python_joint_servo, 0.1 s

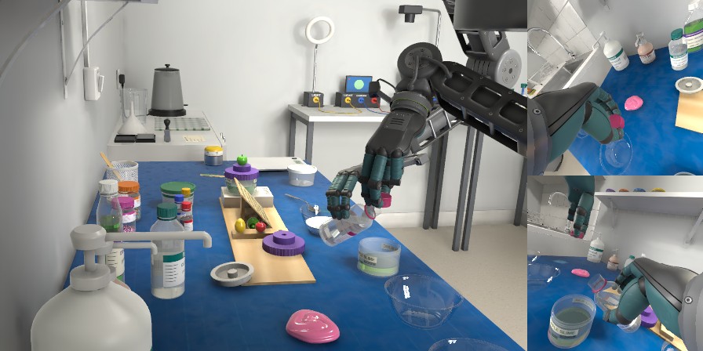R joints -46 20 -14 114 101 -17 -85, 249 -89 89, 26 51 -82, 81 34 47, 44, tips 15 16 124, 20 75 125, 4 75 125, -12 72 122. L joints -10 14 -56 128 -40 -115 89, 269 88 188, 0 0 -100, -67 -75 0, 25, tips 14 -29 124, 24 -67 125, 7 -70 125, -10 -43 56. Torso joints 494. Base. Camera 584 889 433, -15 -96 -25, -99 14 3
right.servo_j([-0.805, 0.350, -0.249, 1.992, 1.764, -0.298, -1.480])
right.gripper.move(0.044)
right.move_thumb(0.015, 0.016, 0.124)
right.move_index(0.020, 0.075, 0.125)
right.move_middle(0.004, 0.075, 0.125)
right.move_ring(-0.012, 0.072, 0.122)
left.servo_j([-0.173, 0.248, -0.971, 2.231, -0.704, -2.012, 1.551])
left.gripper.move(0.025)
left.move_thumb(0.014, -0.029, 0.124)
left.move_index(0.024, -0.067, 0.125)
left.move_middle(0.007, -0.070, 0.125)
left.move_ring(-0.010, -0.043, 0.056)
torso.move(0.494)
base.move(0.000, 0.000, 0.000)

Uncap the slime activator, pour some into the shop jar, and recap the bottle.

right.servo_j([-0.828, 0.298, -0.232, 2.000, 1.749, -0.297, -1.609])
right.gripper.move(0.029)
right.move_thumb(0.017, 0.051, 0.115)
right.move_index(0.021, 0.055, 0.121)
right.move_middle(0.004, 0.064, 0.122)
right.move_ring(-0.011, 0.067, 0.120)
left.servo_j([-0.172, 0.248, -0.971, 2.230, -0.704, -2.011, 1.551])
left.gripper.move(0.010)
left.move_thumb(0.015, -0.045, 0.119)
left.move_index(0.022, -0.060, 0.123)
left.move_middle(0.006, -0.064, 0.123)
left.move_ring(-0.010, -0.042, 0.057)
